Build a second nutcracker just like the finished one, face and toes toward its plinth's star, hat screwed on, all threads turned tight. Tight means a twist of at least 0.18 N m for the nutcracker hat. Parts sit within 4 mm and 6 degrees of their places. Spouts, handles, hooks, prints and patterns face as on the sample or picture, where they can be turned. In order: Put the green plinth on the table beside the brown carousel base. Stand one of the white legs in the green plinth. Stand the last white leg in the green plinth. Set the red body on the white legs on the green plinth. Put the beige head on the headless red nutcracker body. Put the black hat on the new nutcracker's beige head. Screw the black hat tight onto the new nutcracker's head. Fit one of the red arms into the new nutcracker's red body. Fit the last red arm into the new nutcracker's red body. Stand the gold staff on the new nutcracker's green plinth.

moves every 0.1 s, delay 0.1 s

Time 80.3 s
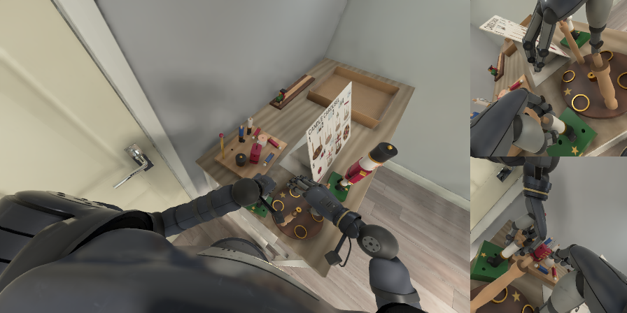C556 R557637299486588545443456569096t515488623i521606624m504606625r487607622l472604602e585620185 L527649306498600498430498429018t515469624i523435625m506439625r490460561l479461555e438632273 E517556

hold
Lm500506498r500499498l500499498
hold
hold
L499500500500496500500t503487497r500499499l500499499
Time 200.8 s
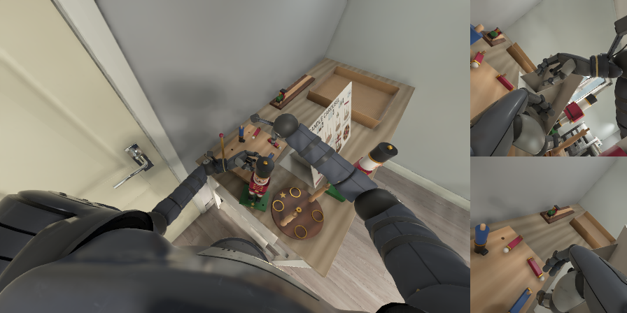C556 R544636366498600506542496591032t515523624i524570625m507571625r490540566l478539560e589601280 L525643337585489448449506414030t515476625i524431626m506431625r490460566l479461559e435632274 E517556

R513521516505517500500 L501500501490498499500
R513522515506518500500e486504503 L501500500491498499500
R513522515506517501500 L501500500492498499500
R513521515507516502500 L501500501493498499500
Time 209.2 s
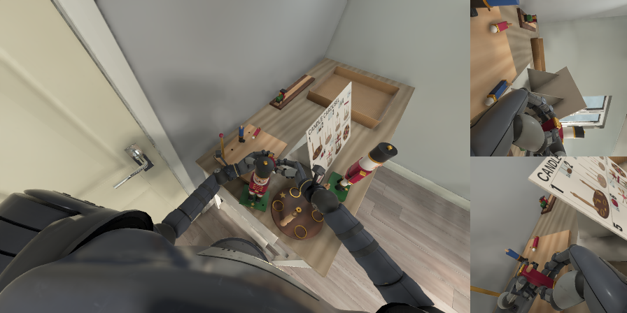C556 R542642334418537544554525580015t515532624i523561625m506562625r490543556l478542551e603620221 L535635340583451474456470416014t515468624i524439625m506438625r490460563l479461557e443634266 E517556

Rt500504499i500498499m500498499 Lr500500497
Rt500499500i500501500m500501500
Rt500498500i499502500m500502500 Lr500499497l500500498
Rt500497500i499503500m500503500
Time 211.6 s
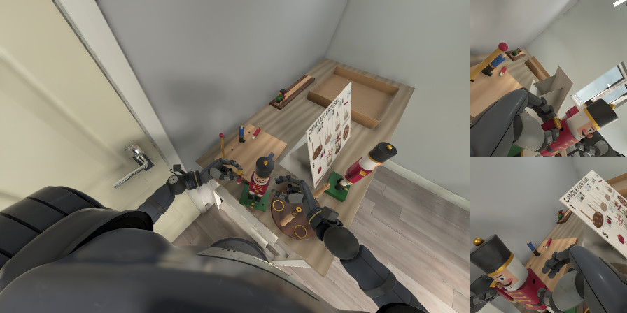C556 R536629307420542542546500589025t515527624i524567625m507566625r490540566l478539560e607611197 L503628319594498467467499406014t515467625i524439626m506438625r490457556l478458550e407623245 E517556

R500500500 L501500500
hold
hold
hold
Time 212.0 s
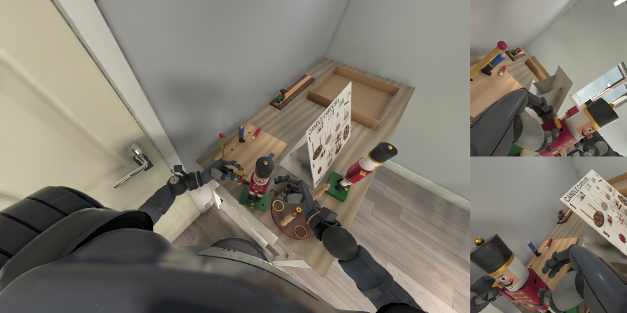C556 R536629307420542542547500588025t515527624i524567625m507566625r490540566l478539560e606612197 L503628318594498467467499406014t515467625i524439626m506438625r490457556l478458550e408623245 E517556

R496500502 L504501499500501499500
R492500503 L507501498499502499500
R491500502500500501500 L507500498499502499500
R493500501 L504500499
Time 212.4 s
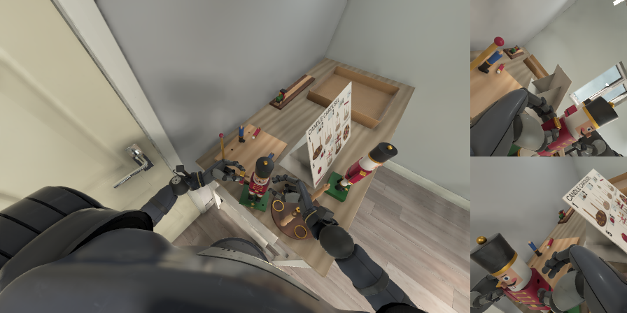C556 R534629307420542542547500588025t515527624i524567625m507566625r490540566l478539560e605613198 L505628318594497465465498406014t515467625i524439626m506438625r490457556l478458550e409624245 E517556

R496499501 L505500498
L506500497
R499500500 L506499498
L505499498
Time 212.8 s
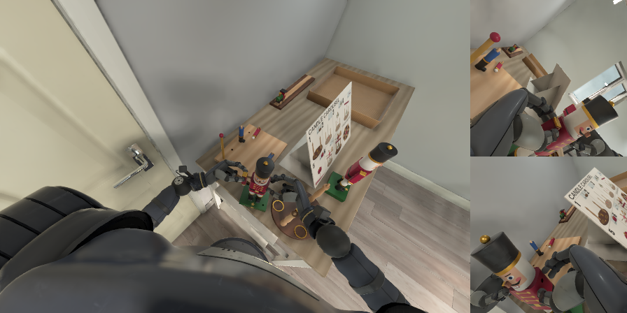C556 R532629308419541542547500588025t515527624i524567625m507566625r490540566l478539560e603615198 L507629317594496465465498406014t515467625i524439626m506438625r490457556l478458550e410625245 E517556

hold
Rt500501501i499499500
hold
hold
R497500502i500498500 L503500498
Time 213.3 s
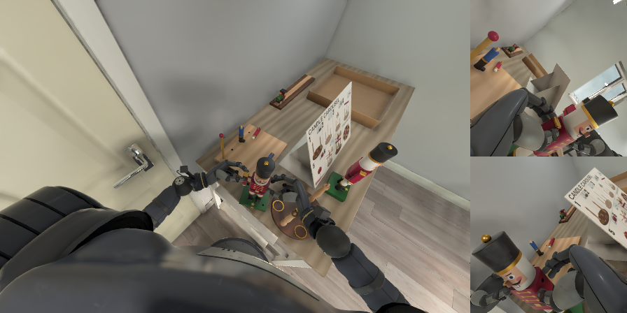C556 R532629307419541542547500588025t515527625i523567625m507566625r490540566l478539560e603615198 L508628317594496465465498406014t515467625i524439626m506438625r490457556l478458550e410625245 E517556

R494500503500499499500 L504501498499500499500
R493500503 L504501498
R492501503 L504500498499500499500
Rt502501500 L504500498
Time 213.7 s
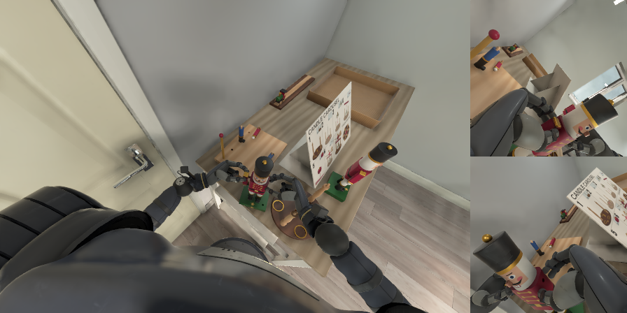C556 R531629308420542542546500589025t514527625i523567626m507566625r490540566l478539560e603615200 L508629317594495465465498406014t515467625i524439626m506438625r490457556l478458550e410625245 E517556

Rt502501499
Ri500497499
hold
R496501501 Lt504474489i497515494m499511495
R495500501t503502500 L505499497t504472489i497516494m499512495
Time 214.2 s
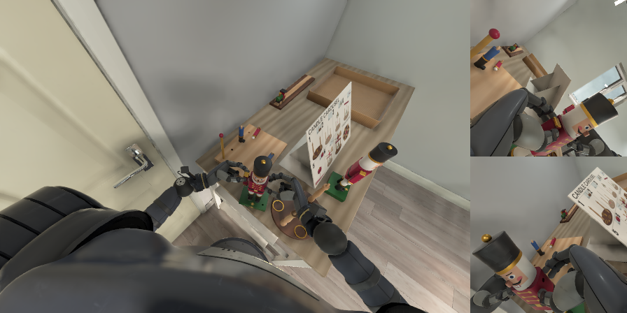C556 R530629309420542542546500589025t514526624i524567625m507566625r490540566l478539560e602616200 L509629317594495466465498406014t515467625i524439626m506438625r490457556l478458550e411625245 E517556

R495500502t502502500i500498500m500499500 L507499496500499500500t504472488
R495500502t502507499i500496500m500496499r500500499l500500498 L509500496501499499500
R495501502r500500498 L508500496501498499500m500512495
R494501501t502506499i500496499r500500497l501500497 L506500494500495499500
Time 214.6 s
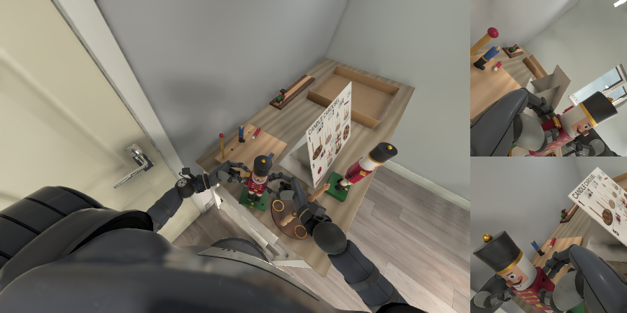C556 R530629309420542542546500589025t514527624i524568626m507566625r490540565l478539559e602616201 L510629317594494467467499406014t516467624i524439626m506438625r490457556l478458550e412626244 E517556

Rr500500497 L505500492499493498500
Rl501501498 L506499494500496502500
Rr500501498l500501498 L507497496502501506500e486496511
L507498500501508503500e489499523
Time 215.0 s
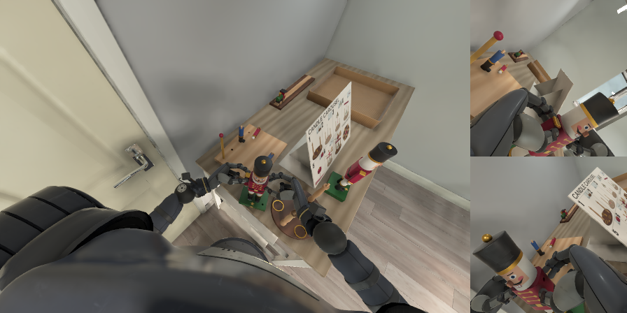C556 R530629309420542542546500589025t513527624i524568625m507566626r490540562l479540556e602616201 L510629316597497474474498403014t516467624i524438626m507438625r490457556l478458550e413625239 E517556

L507500501499512497500e502505522
L507502499498505492500e515508502
L506503495497497491500e521507483
L505501493499496497500
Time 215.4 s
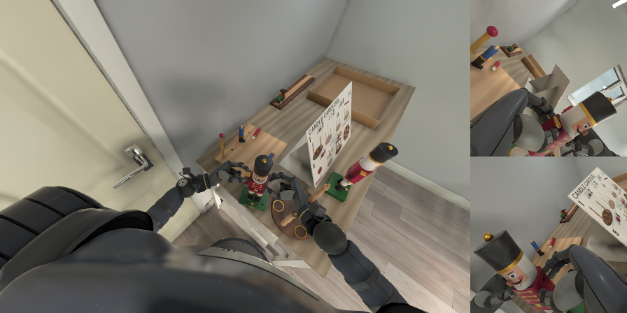C556 R531629309420543542546500589025t514527624i524569625m507566625r490541561l479540555e602616200 L510629316594491467467499406014t516467624i524439626m507439624r490457556l478458550e412626245 E517556

L505499494501498504500
L505499496501499504500
hold
hold
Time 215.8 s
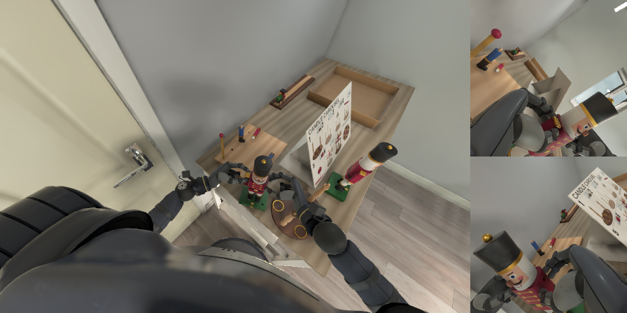C556 R530629309420542542546500589025t513527624i524568625m507566626r490541561l479540555e602616201 L510629316595494471471499404014t516467624i524439626m507438624r490457556l478458550e413625242 E517556

hold
R499501501500497501500 L503500498500502499500
R504500501500496501500 L500500499501502498500t502479493i498512496m499509497
R505500501 L501500500501501499500t501493498i499504499m500503499
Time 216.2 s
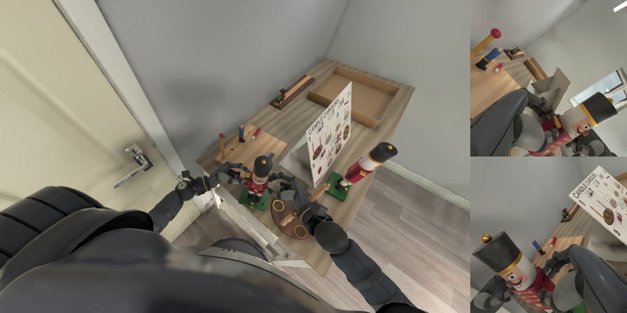C556 R531629309418542540544500590024t514527624i524568625m507565625r490541561l479540555e604615201 L510629316595493470469499405014t516467624i524439626m507438625r490457556l478458550e413625242 E517556

Rt502506499 L501500500t500501500i500499500m500499500
Rt501505499m500498499 Lt500502500i500498500m500498500
Ri500498499r500500499l500500499 Lt500502500i500497500m500497500
Ri500498500r500501498l500500498 Lt500503500i500496500m500496500
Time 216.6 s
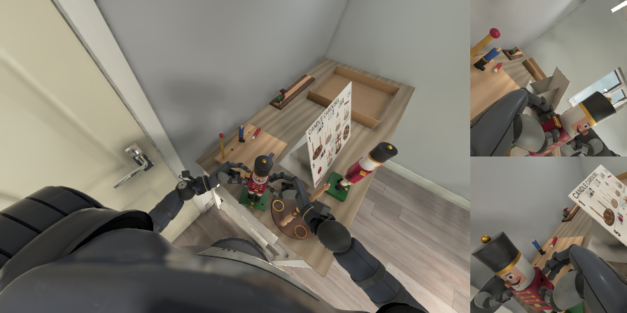C556 R532629309418542539543500590017t515531623i524565625m507561624r490541561l479540555e606614202 L510629316595493469469500405019t516470624i524436626m507436625r490457556l478458550e413626242 E517556

Rt501501500m500501501 Lt500504500i500496500m500496500r500502504l500501504
Rt500499501i500500501m500504501l501500500 Lt499503500m500498501r500501503l500501503
Rt500498501i500501500r500499501l500500501 Li499499500r500502507l501502506
Rr500499502l500500502 Lr500501504l500501502
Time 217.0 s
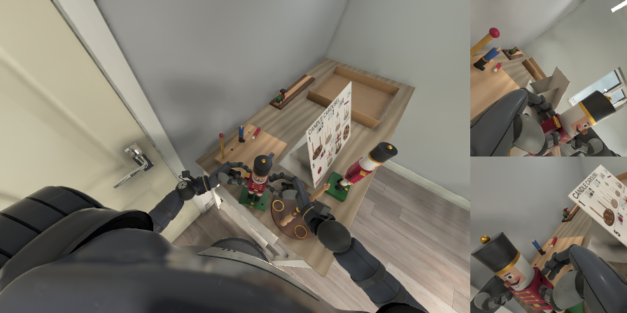C556 R532629309418542539543500590017t515532624i524564625m507563625r490542559l479540554e606614202 L510629316595493469469500405026t516473624i524432626m507432625r490458559l478459554e413626242 E517556

Rt500498500m500502500r500499503l500500502 L498500501l500500502
R500500499l501499502 L489501505501501501500r500500502l500500502
R502500499t500496501i500502501m500502501r500499505l500499504 L480502510502501502500t500503500i500498500m500497500r500500502
R503500499r500499503l500499503 L481503512505502507500r500500502
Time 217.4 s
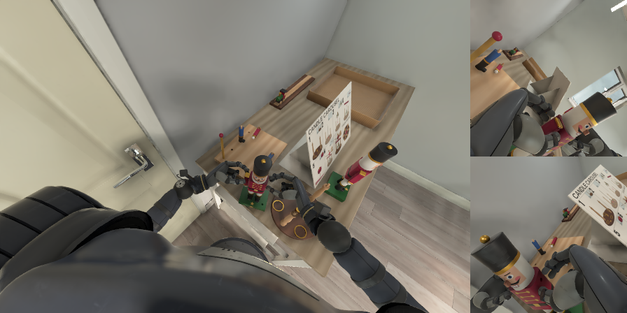C556 R532629309418542539543500590021t515530624i524565625m507566625r490541562l479540556e606614202 L507629317595494468468501405026t515474624i523432626m507433626r490460563l478460557e412626242 E517556

R503499499 L489503511508504512500r500500502l501500502
R504499498r500500501l500500501 L495502510509505514500r500500502
R505499498 L497501509510504515500
R506498497 L499500508511503515500
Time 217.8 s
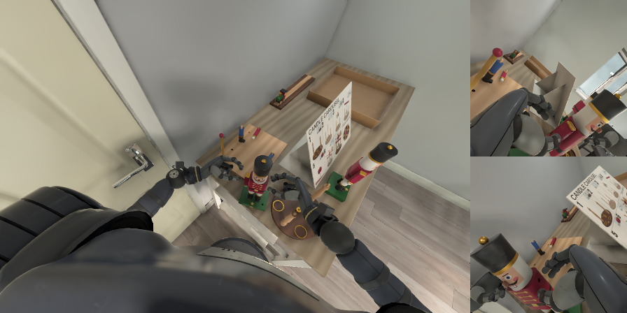C556 R534629308418542539543500590025t515527625i524567626m507567626r491540565l478539559e607612201 L502631322592514463462506408032t515476624i523430626m507430626r490460566l479460559e405622251 E517556

R506498497 L500500508511502515500
R507498497 L501499509511501515500l500501500
R507497498 L502498511511501515500
R507496500 L504497511512500514500
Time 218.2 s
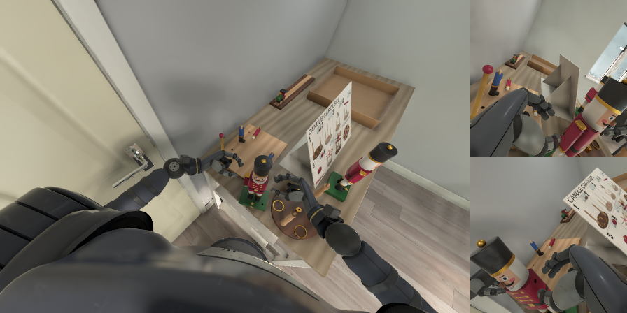C556 R537628307418542539543500590025t515527625i524567626m507567626r491540566l478539559e610610199 L502632326585541466458512410032t515476624i523430626m507430626r490460566l479461559e397617262 E517556

R506495503 L506497511512498514500
R506494505 L508496512512496514500
R506494506 L509494514511495514500
R505495505 L512494516510492513500
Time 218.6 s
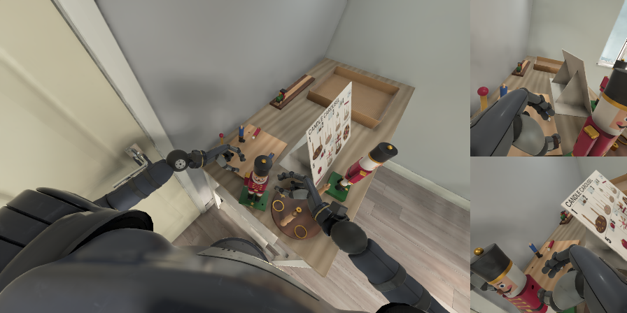C556 R539626308418542539543500590025t515527625i524567626m507567626r491540566l478539559e612607200 L504631331576560476457518411032t515476624i523430626m507430626r490460566l479461559e396615270 E517556

R504495505 L514493519510489512500
R504495505 L516493520508487510500
R505495504 L517493521505485509500
R504496504 L516495521502483507500
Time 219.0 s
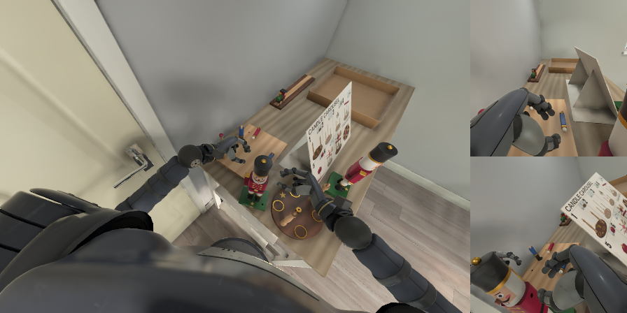C556 R541623310418542539543500590025t515527625i524567626m507567626r491540566l478539559e615606203 L510629339566575495467524409032t515476624i523430626m507430626r490460566l479461559e411624270 E517556

R503496504 L515497521500482505500
R503497503 L513500520498482504500
R503497503 L512501519496482503500e536505509
R503497503 L510504519494482502500e522500519
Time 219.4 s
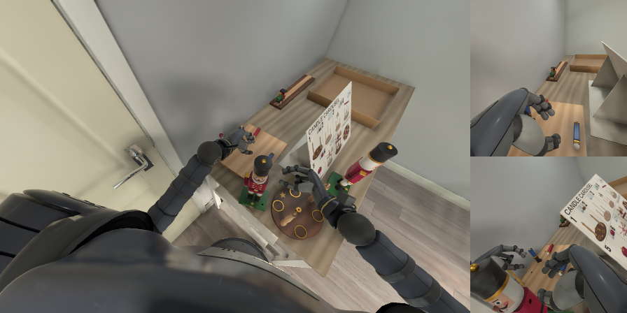C556 R542622312418542539543500590025t515527625i524567626m507567626r491540566l478539559e616605204 L516628349559580511490521403032t515476624i523430626m507430626r490460566l479461559e433632270 E517556

R502497503 L507506519493483501500e516497522
R501498502 L504508518492484500500e514496521
R501498502 L503509517492485500500e513496519
R502498501 L502508513494489500500e510496515
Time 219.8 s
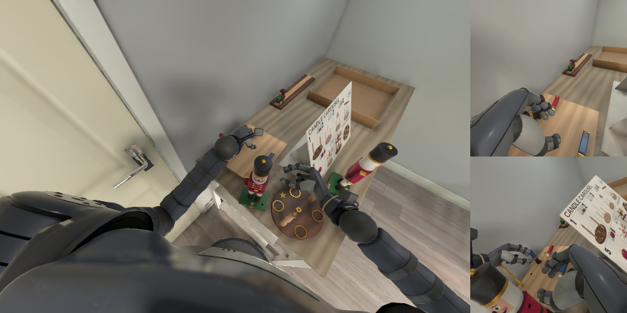C556 R544621313418542539543500590025t515527625i524567626m507567626r491540566l478539559e617604205 L519630357554582518515511402032t515476624i523430626m507430626r490460566l479461559e441631278 E517556

R502498501 L501506508495492500500e506497510
L500504504
hold
hold
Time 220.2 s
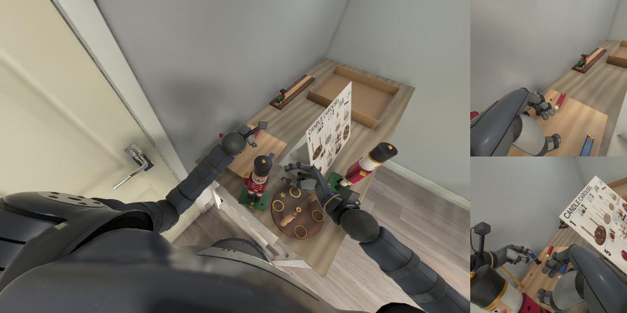C556 R544620314418542539543500590025t515527625i524567626m507567626r491540566l478539559e618603206 L520633361552584518528504404032t515476624i523430626m507430626r490460566l479461559e444630283 E517556

hold
R499500500500499500500 L499499500
L498500500 B500500498
R499500501 L497500500500499500500 B500500495
R498500501 L497500500 B500500493
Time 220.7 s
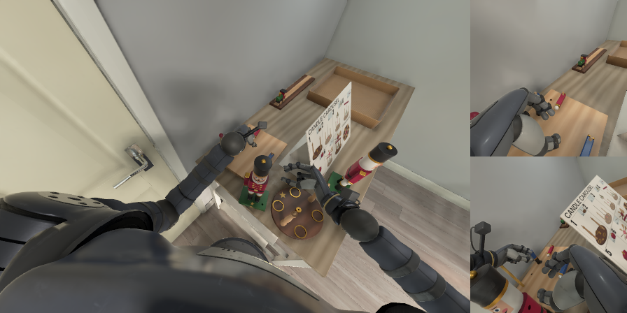C556 R544620314418542538542500591025t515527625i524567626m507567626r491540566l478539559e618603207 L520633361552584518527504404032t515476624i523430626m507430626r490460566l479461559e444630283 E517556

R497500501500499500500 L496500501500499500500 B500500491
R496500502 L494500501500499500500 B500500489
R495500503500498500500 L492500501500498500500 B500500486
R494500503500498500500 L490500501500498500500 B500500485
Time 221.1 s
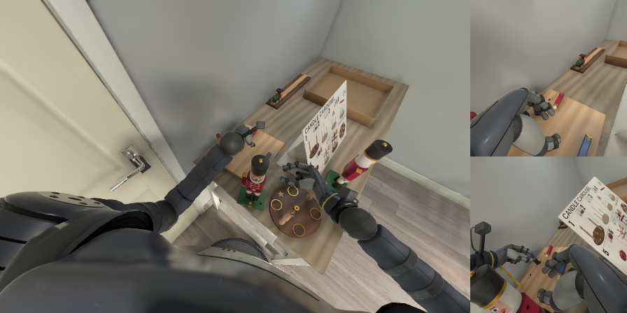C556 R543620314417542538542500591025t515527625i524567626m507567626r491540566l478539559e618604208 L518633362552583519529504404032t515476624i523430626m507430626r490460566l479461559e443630283 E517556

R493500504500498499500 L488500501500498500500 B500500483
R491500505500497500500e502501513 L487500501500497500500 B500500482
R489500505500497500500e502501514 L485500502500497500500 B500500481
R489500505500497500500e500502514 L483500502500497500500 B500500480
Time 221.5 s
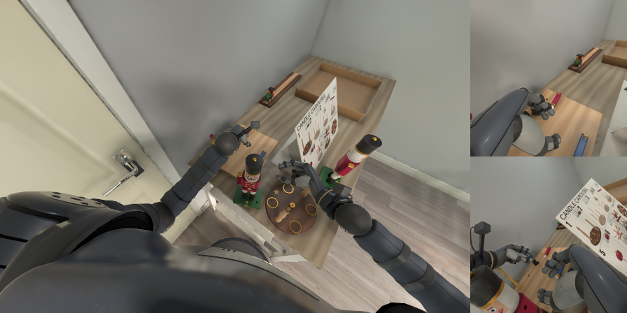C556 R539620316416542534538500592025t515527625i524567626m507567626r491540566l478539559e618604212 L513633362551583521533504406032t515476624i523430626m507430626r490460566l479461559e441630281 E517556

R488499505500496500500e499503514 L482500501500496500500 B500500478
R487499506500496500500 L481500501500496500500 B500500477
R487500506500496500500 L480500501500496500500 B500500477
R486500506500495500500 L479499501500495500500 B500500477
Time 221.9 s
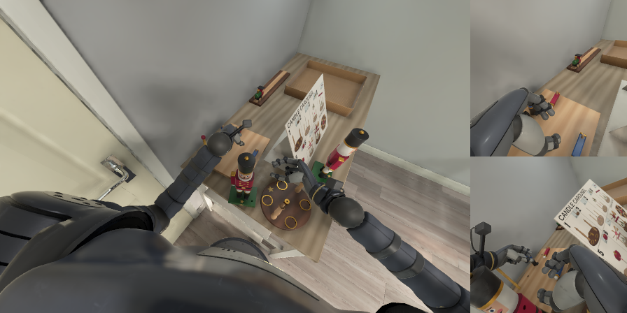C556 R535620318415542531534500594025t515527625i524567626m507567626r491540566l478539559e618606217 L506633363550583523537504407032t515476624i523430626m507430626r490460566l479461559e437631280 E517556

R485500506500495500500 L478500500500495500500e487499495 B500500476
R485500505500496500500 L478500499500496500500 B500500476
R484500505500496500500 L477500499500496501500 B500500476
R484500505500495500500 L478500499500495500500 B500500477
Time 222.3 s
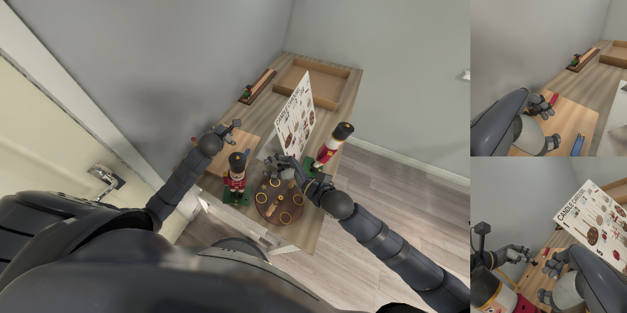C556 R528620320412542524526500596025t515527625i524567626m507567626r491540566l478539559e616607225 L495633363548583527544504410032t515476624i523430626m507430626r490460566l479461559e431630277 E517556

R485499505500495500500 L478500499500495500500 B500500478
R485499505500496500500 L478501498500495500500 B500500479
R485500504500496500500 L479500498500496500500 B500500480
R485500503500496499500 L480500498500496500500 B500500481
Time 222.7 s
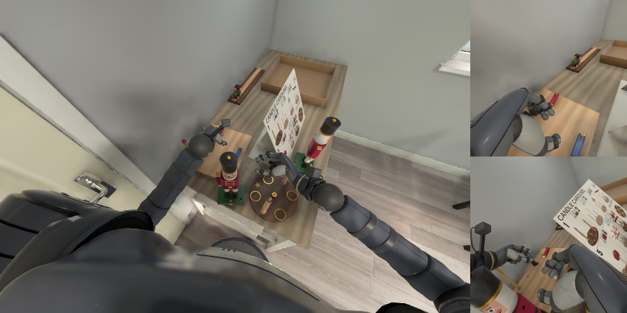C556 R521620322411542518520500598025t515527625i524567626m507567626r491540566l478539559e615608232 L487633363546583530549504413032t515476624i523430626m507430626r490460566l479461559e427630273 E517556

R486500503500496500500 L481500498500496500500 B500500483
R488500503500496500500 L482500497500496500500e489497494 B500500485
R489500503500496500500 L484500497500497500500 B500500486
R489500502500497500500 L485500498500497500500 B500500488
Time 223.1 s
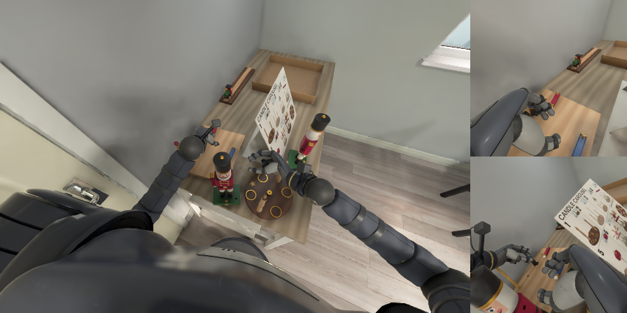C556 R515620324410542513514500599025t515527625i524567626m507567626r491540566l478539559e613609238 L478633362545583533555504416032t515476624i523430626m507430626r490460566l479461559e422629270 E517556

R490500501500498500500 L487499498500497500500 B500500490
R492500501500498500500 L489500497 B500500493
R493500501500498500500 L491500498500498501500 B500500495
R494499501500498500500 L492500499 B500500497
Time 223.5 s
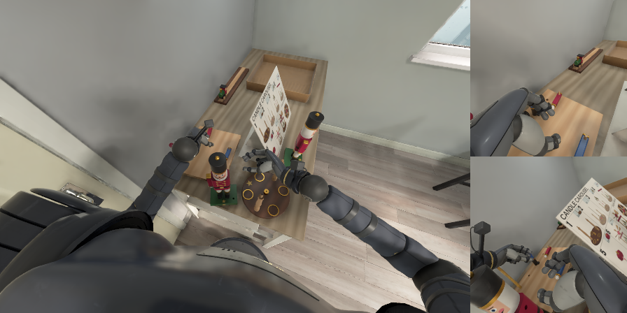C556 R511620324410542509510500599025t515527625i524567626m507567626r491540566l478539559e611609242 L472633361543583535558504419032t515476624i523430626m507430626r490460566l479461559e419629267 E517556

R496500501 L494500499500498500500
R497500501500499500500 L496500499
R498500500 L497500499
R499500500 L498500499
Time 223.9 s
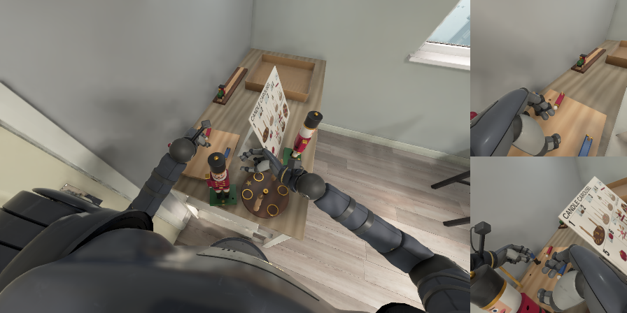C556 R508620325409542507507500600025t515527625i524567626m507567626r491540566l478539559e610609245 L468633361542584536560504420032t515476624i523430626m507430626r490460566l479461559e418629265 E517556

R499500500
hold
hold
L500503507498496500500
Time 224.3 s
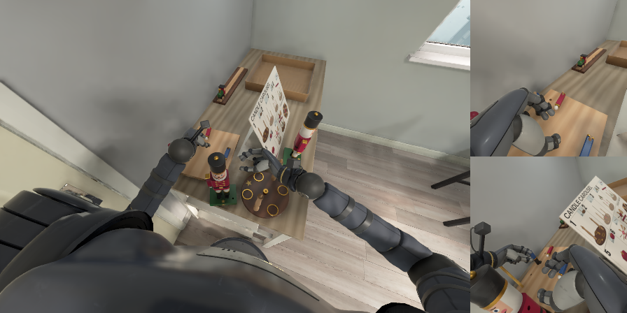C556 R508620325409542506507500600025t515527625i524567626m507567626r491540566l478539559e610609245 L468633361542583536560504420032t515476624i523430626m507430626r490460566l479461559e418628265 E517556

L499507516496492500500
L500510524494488501500
L500512529492485502500
L500511530491484503500
